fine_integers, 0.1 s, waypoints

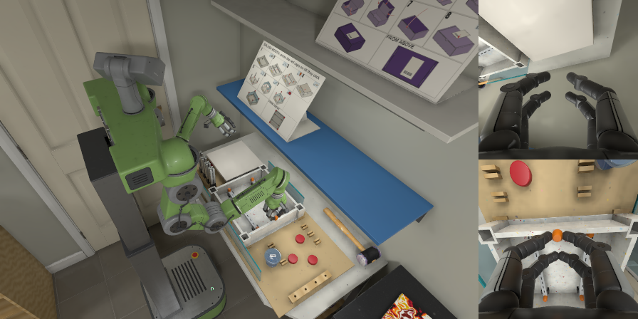R 467 -225 124, 1 0 -100, -100 3 -1, 13, tips 18 -16 146, 18 14 146, -18 6 144, -18 -6 144. L 542 302 229, 59 -27 -76, 42 91 0, 24, tips 18 20 147, 18 -20 146, -18 -20 147, -18 20 146. Base. Camera -67 -807 1240, 36 61 -70, 86 -51 0
46710,-22531,12435,-21812,22507,-94,1329,1843,-1560,14607,1842,1369,14595,-1842,616,14414,-1842,-600,14429,54152,30250,22927,5256,23937,-1922,2419,1830,2004,14671,1842,-2015,14609,-1842,-2005,14698,-1842,2042,14624,0,0,0

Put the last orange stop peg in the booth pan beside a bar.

51547,-19328,8725,-21441,22629,-38,70,1844,-794,14318,1842,283,14198,-1842,48,14142,-1842,32,14145,54200,30174,22931,5254,24008,-1951,2400,1830,2002,14676,1842,-1982,14556,-1842,-1997,14703,-1842,1971,14615,6,4,1
